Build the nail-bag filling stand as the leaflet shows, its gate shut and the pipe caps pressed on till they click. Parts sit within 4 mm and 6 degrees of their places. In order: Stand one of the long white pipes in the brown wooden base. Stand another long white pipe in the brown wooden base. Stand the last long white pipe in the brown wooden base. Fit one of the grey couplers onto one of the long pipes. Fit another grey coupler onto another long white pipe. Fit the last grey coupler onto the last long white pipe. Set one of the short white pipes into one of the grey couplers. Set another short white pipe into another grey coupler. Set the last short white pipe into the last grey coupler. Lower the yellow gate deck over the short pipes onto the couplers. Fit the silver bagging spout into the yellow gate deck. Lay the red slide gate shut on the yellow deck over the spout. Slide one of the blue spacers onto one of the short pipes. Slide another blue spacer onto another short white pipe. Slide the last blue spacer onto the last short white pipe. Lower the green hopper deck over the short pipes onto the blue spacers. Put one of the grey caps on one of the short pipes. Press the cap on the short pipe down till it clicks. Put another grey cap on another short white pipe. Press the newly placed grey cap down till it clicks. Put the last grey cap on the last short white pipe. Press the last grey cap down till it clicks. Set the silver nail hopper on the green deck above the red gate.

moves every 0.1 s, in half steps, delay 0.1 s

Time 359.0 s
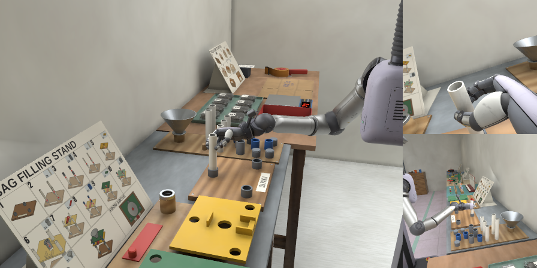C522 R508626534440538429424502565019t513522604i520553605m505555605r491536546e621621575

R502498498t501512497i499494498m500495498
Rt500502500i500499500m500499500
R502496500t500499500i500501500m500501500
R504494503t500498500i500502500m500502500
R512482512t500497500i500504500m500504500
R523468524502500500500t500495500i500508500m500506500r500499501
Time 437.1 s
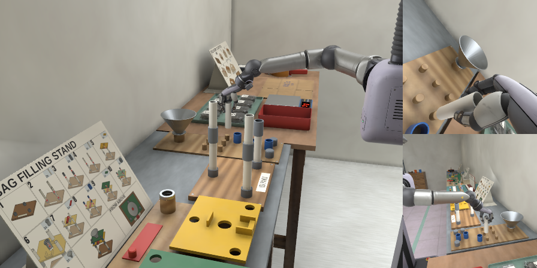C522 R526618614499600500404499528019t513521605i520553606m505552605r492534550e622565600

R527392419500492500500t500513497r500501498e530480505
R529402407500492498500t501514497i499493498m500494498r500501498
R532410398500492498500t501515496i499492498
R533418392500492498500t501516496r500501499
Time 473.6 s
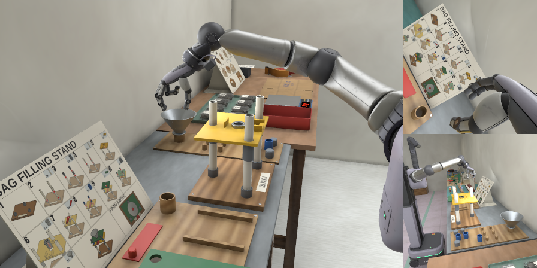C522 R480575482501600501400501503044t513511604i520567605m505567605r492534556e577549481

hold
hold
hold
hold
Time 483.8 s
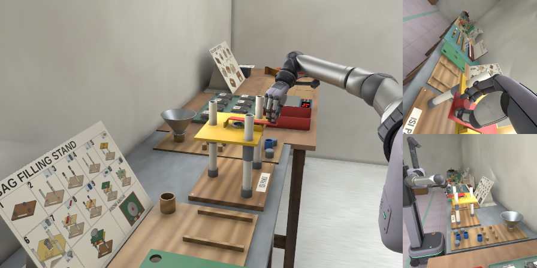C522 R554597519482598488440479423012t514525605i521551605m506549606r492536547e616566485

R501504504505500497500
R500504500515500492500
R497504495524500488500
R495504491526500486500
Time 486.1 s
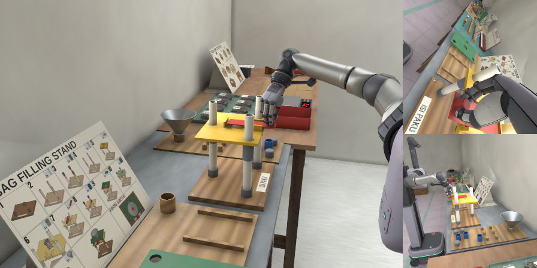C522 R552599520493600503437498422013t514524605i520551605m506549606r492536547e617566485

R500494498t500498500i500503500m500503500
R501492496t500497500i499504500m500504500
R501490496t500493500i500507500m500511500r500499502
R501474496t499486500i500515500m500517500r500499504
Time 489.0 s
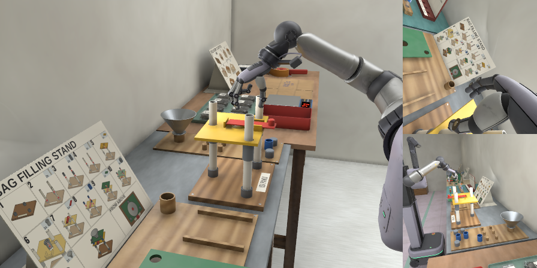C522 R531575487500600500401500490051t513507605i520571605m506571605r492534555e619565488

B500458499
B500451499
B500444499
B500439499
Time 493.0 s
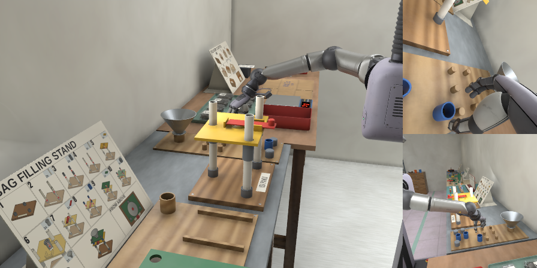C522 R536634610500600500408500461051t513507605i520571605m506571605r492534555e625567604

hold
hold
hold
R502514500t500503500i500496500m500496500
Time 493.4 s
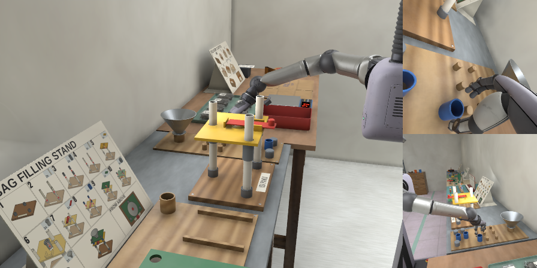C522 R536640610500600500408500461051t513507605i520571605m506571605r492534555e623570604

R502528500498500500500i500495500m500495500
R502542500t500503500i500495500m500495500
R500542498t500504500i500495500m500495500
R500530498i500495500m500495500
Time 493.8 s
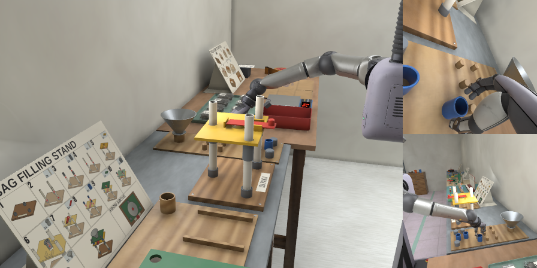C522 R536643611500600500408500461044t513510605i520567605m505566605r492534555e622571604

Rt500504500i500495500m500495500
Rt499504500i500494500m500495500
Rt499505500i500494500m500495500
Rt500505500i500494500m500495500
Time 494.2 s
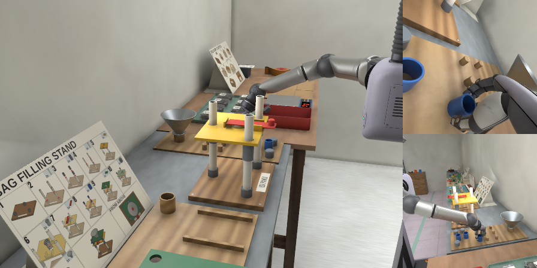C522 R536648611500600499408500461034t513514605i520561606m505560605r492534555e621573603

Rt500506500i500494500m500495500
Rt500504499i499498499m500499499
Rt501510498i499496499m500498499r500500499
Rt501515496i499494498m500495498r500500497
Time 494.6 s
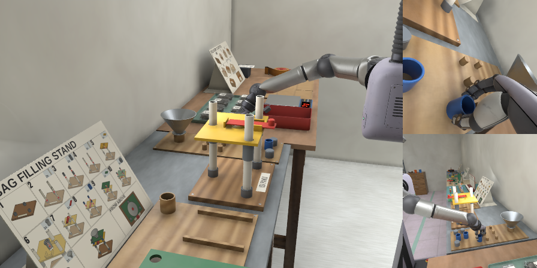C522 R536647611500600499408500461028t512516605i520556606m505557605r492534555e621573603

R500494498t501516496i499492498m499493498
R501478496i499491498m499492498
R501456494r500500498
R498426488502504500500r500500498
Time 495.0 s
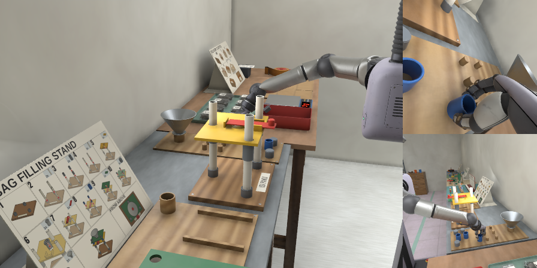C522 R536647611500600499408500461027t512518604i520557606m505557605r492534553e621573603

R493402479500508500500t502515497r500500498
R487386464500514500500
R484382449500516500500r500500498e520446503
R480384436500518500500e512450500
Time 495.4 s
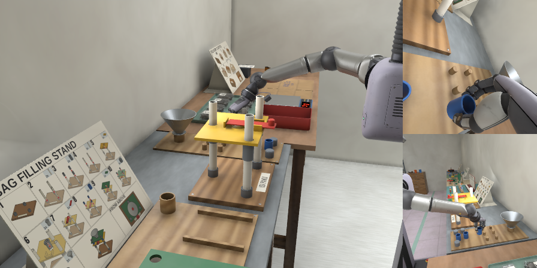C522 R535633608500600500406500465026t512517604i520556606m505557605r492534550e625565604

R475390427500518500500e501454496
R472396419500520500500r500501498
R469400412500520500500
R470404408500520500500
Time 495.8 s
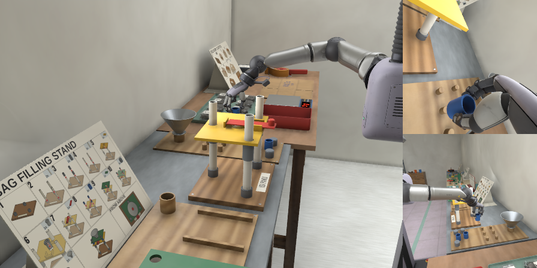C522 R531614597500600500403500475026t513517604i520556606m505556605r492534548e626557604

R468406406500518500500
R468410404500518500500r499501500
R466412404500518500500
R465414401500518500500e456446461
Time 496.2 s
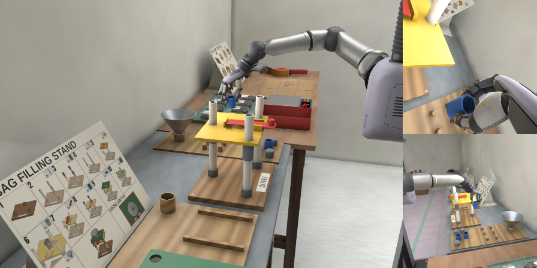C522 R525598582500600500401500485026t513517604i520556606m505556605r492535547e621547600

R465416399500518500500
R465418397500518500500
R465420397500520500500
R464424395500520500500
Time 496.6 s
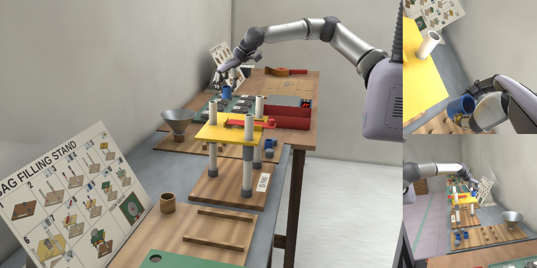C522 R519584566500600500400500496026t513517604i520556606m505556605r491536547e613537593

R462426391500518500500e445452425
R463432389500518502500t500516496i498491497e444458420
R462444391500516502500
R467472402
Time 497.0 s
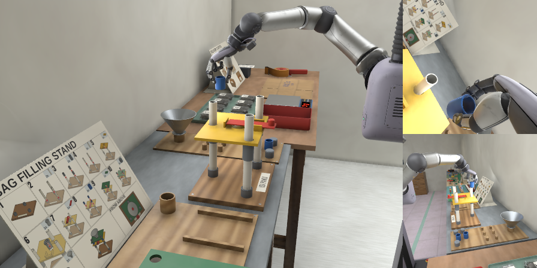C522 R513572548500600500400500507026t512517604i520556606m505556605r491536547e604528580

R474500421500506500500
R484528449
R492540474
R497532491
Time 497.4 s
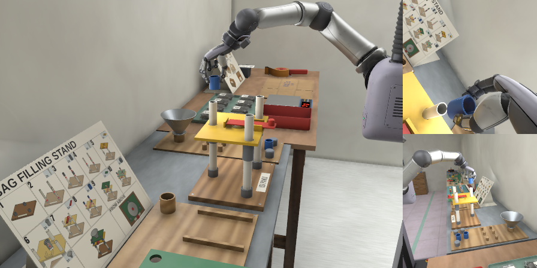C522 R508570534500600500401500512026t511517604i520556605m505557605r491536547e597525570

hold
hold
Rt502516497i499492498m501493497
hold
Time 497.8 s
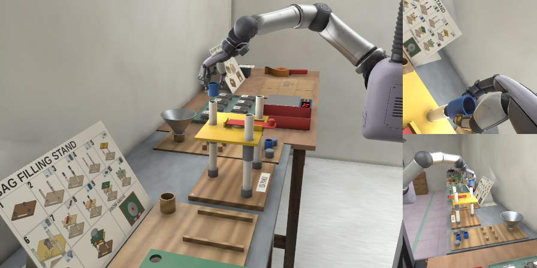C522 R508574533500600500401500512026t511517604i520556605m505557605r491536547e596526569

hold
R502502498
R500506498501500504500
R500510498503500505500
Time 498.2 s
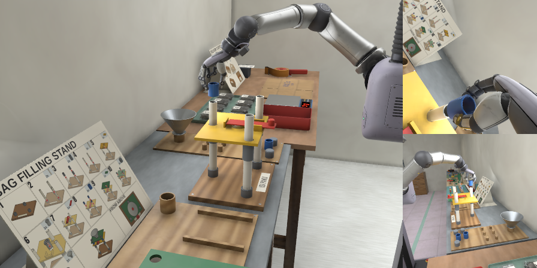C522 R508574533500600500401500512027t511517605i520556605m506557605r491536547e596526569

R500510498
R500512498e497508504
R500514498
R500514498
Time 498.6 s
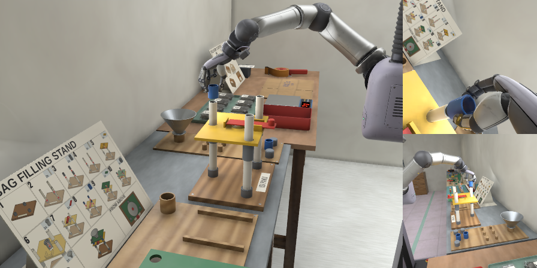C522 R508576533498600502401498512027t511517605i520556605m506557605r491536547e596526569

R500512498t503516497m499493497
R502512498
R502512498
R502514498
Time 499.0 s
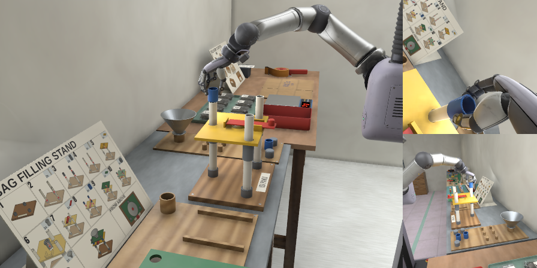C522 R507579533498600502401498512027t512517605i520556605m505556605r491536547e595527570

R500514498
R501514496
R501512496
R501512496
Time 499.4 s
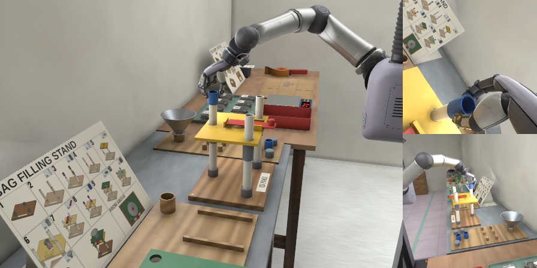C522 R507581533498600502401498512026t513517605i520556605m505556605r491536547e595528570

R500512498
R502514498
R502514498
R502514498
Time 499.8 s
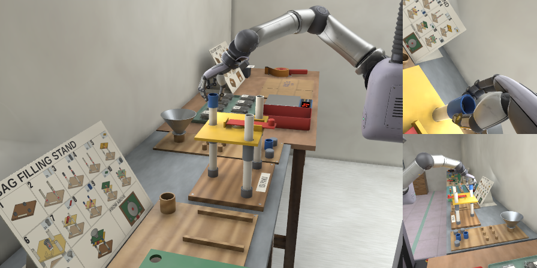C522 R507584533498600502401498512026t513517605i520556605m505556605r491536547e595528570

R500512498
R500512498
R500512498
R500514498t500516496m500494498
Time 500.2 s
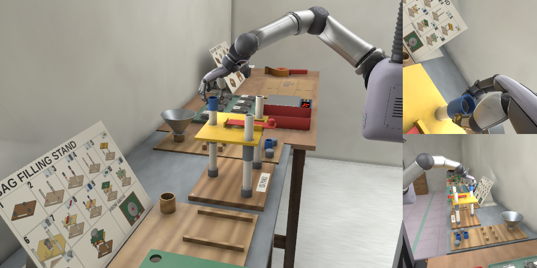C522 R507586533498600502401498512026t513517605i520556605m505556605r491536547e594529570

R502514498
R502514498
R500512498
R500512498
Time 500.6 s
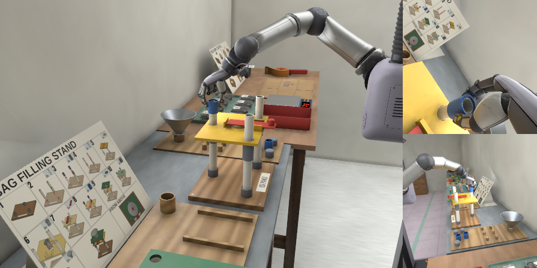C522 R507589533498600502401498512026t512517605i520556605m505556605r491536547e594529570

R500512498
R502512498e497508506
R502512498
R500514498
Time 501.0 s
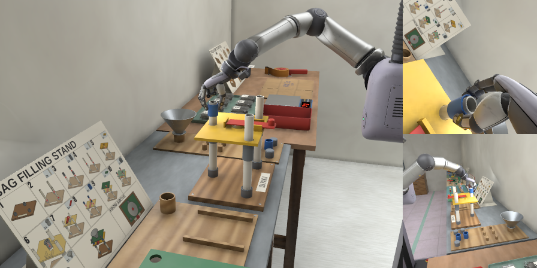C522 R507591533498600502401498512026t512517604i520556605m505556605r491536547e593530570

R500514498
R501514496
R501512496
R503512496
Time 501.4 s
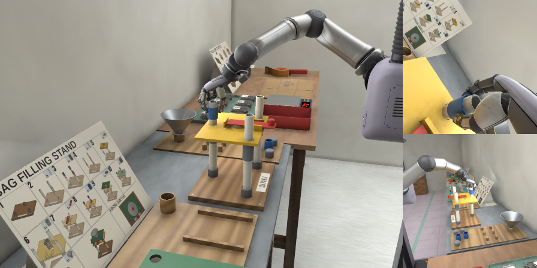C522 R507594533498600502401498512026t512517604i520556605m505556605r491536547e593531570

R502512498
R502514498
R500514498
R500514498
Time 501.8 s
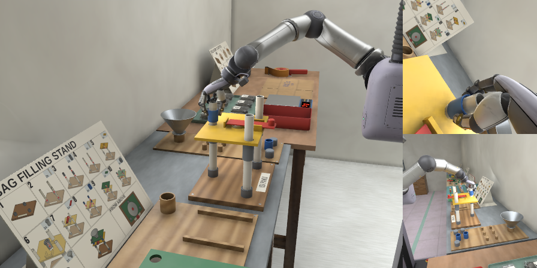C522 R507596533498600502401498512026t512517604i520556605m505557605r491536547e592532570

R500514498
R500510498
R502506498
hold
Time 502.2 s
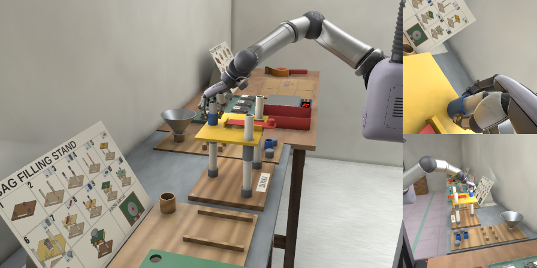C522 R507598533498600502401498512026t511517604i520556605m505557605r491536547e591532570

Rt503516497i499491498m500493498
hold
hold
R500500498t501509499i499495499m500496499
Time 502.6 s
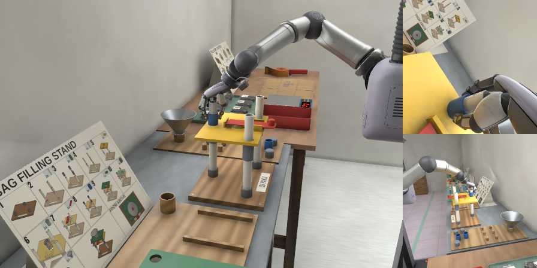C522 R507599533498600502401498512026t512517605i520556606m505557605r491536547e591532570

R500494498t500501500i500499500m500499500
R500478498t500499500i500501500m500501500
R500454498t500498500i500503500m500503500
R500420498t500497500i500504500m500504500e518480503
R504396501t500494500i500509500m500508500r500499502e523476506
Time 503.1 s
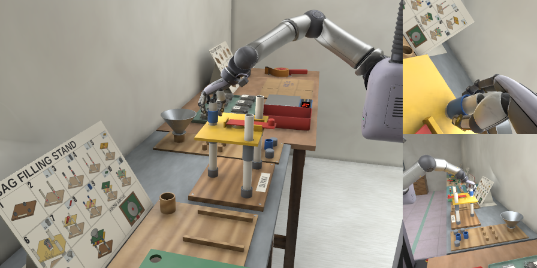C522 R507594533498600501401498512031t512515605i520559606m505559605r491536547e592531570

R516400515500496500500t500492500i500512500m500511500r500499504
R531424535500488500500t501494500m500509500r501498505
R551466565500480500500r500499505
R567502587500472500500t501499500r500500504
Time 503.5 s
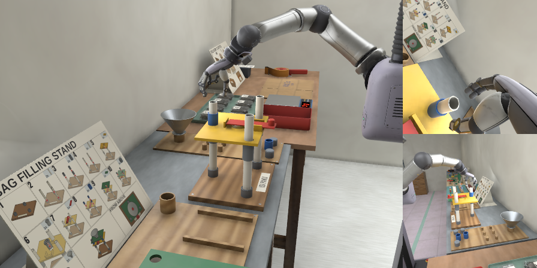C522 R510579536498600502400498509050t512508605i520570606m505570605r492534552e597528573

R576534599500468498500m500501500r500500503e583540602
R577550601500466498500e586556600
R576562597500466498500e587566591
R574566597500466498500e589570579
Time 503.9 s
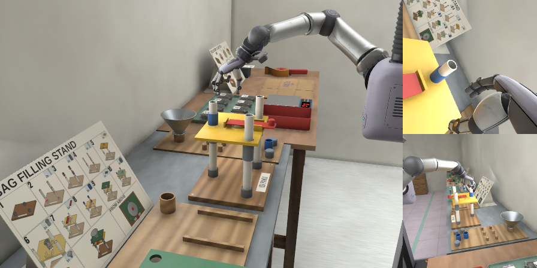C522 R522584553498600501400498490051t513507605i520571606m505571605r491534555e610532588

R575572593500466498500e587574566
R573574592500466498500
R571580590500466498500
R567582587500466498500
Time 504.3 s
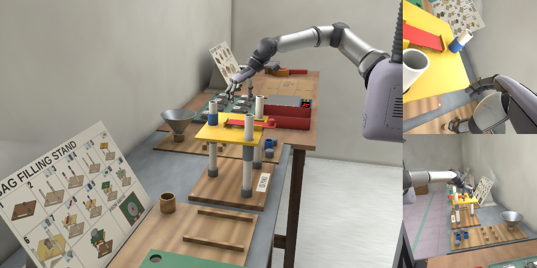C522 R535597569498600500404499471051t513507605i520571606m505571605r492534555e625544601

R566590583500466498500
R563594579500466498500
R555602573502466498500
R549610564502466498500
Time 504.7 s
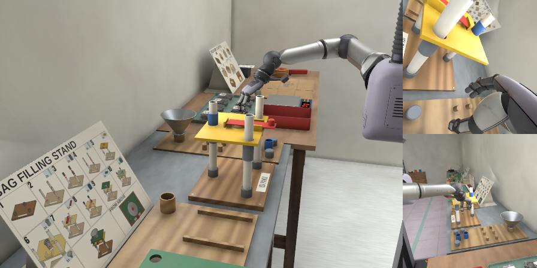C522 R546612583499600500412499453051t513507605i520571606m505571605r492534555e637556606

R537618550502472498500
R527618535500478498500
R515602519
R509578507
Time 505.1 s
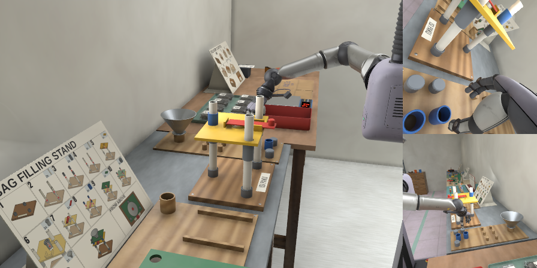C522 R552632592500600500420500440051t513507605i520571606m505571605r492534555e639562607

R502546500
hold
R500504498
hold
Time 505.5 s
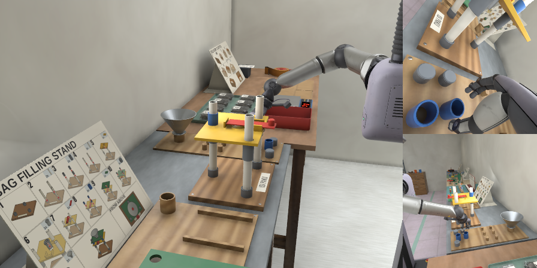C522 R552640593500600500421500439051t513507605i520571606m505571605r492534555e636565606

hold
R500514498t500504500i500497500m500495500
R498530498502498502500
R498542498i500497500m500495500
R498542498t500504500i500495500m500495500
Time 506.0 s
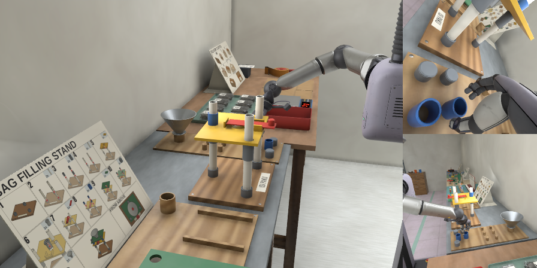C522 R552643593500600500421500438045t513510605i520569606m505567605r492534555e635566606

R500528498t500504500m500495500
Rt500504500i500494500m500495500
Rt500504500i500494500m500495500
Rt500505500i500493500m500495500
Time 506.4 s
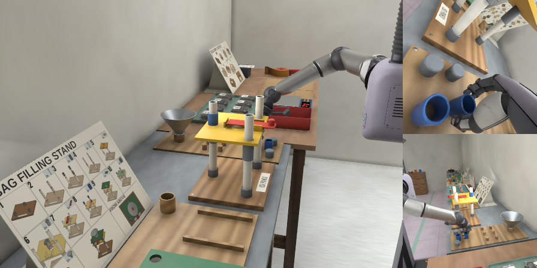C522 R552647593499600501421500438035t513514605i520563606m505561605r492534555e633567606

Rt500505500i500493500m500495500
Rt500502500i500493500m500494500
Rt500504499i499497499m500498499
Rt500510498i499496498m500497498r500500499
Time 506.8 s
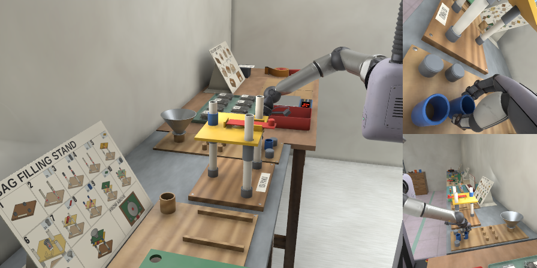C522 R552647593499600501422500438028t513515605i521556606m505556606r492534555e633567606

Rt501517496i499495498m500495497r500500497
R500496498t501517496i499493498m500494498
R500480498i499492498m500493498
R501458496500502500500r500500498e518492503
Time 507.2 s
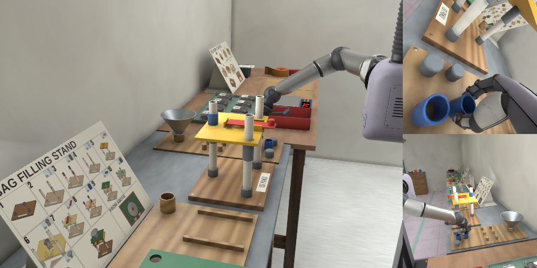C522 R552647593499600501422500438027t513518604i520557605m505557605r492534553e633567606

R499426492500510500500r500500498e530486503
R498398486500520500500r500500498
R498380475500528500500
R497374465500532500500r500500498
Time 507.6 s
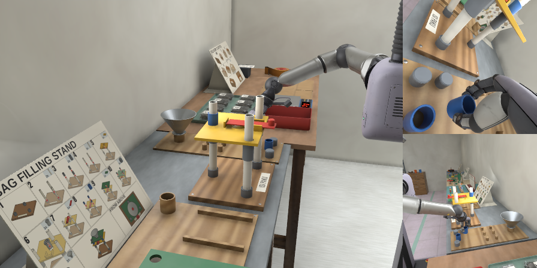C522 R552635591500600501418500443027t513518604i520557605m505557605r492534551e638565607

R497374455500534500500
R494376448500536500500
R493378440498536500500t502515497r500501498
R494382434498536500500
